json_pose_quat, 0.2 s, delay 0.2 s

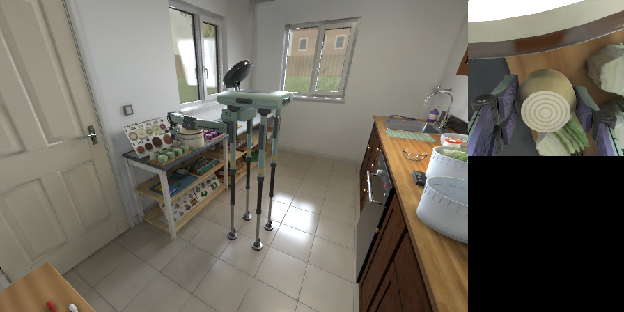R 684 181 859, 0 0 -100, -98 21 0, 56. Base. Camera -628 1330 1467, 47 -78 -41, -86 -52 -1
{"arm": {"position": [0.684, 0.181, 0.859], "rotation": [0.002, -0.630, 0.777, -0.001], "gripper": 0.056}, "base": [0.000, 0.000, 0.000]}

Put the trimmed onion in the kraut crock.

{"arm": {"position": [0.685, 0.174, 0.963], "gripper": 0.043}}
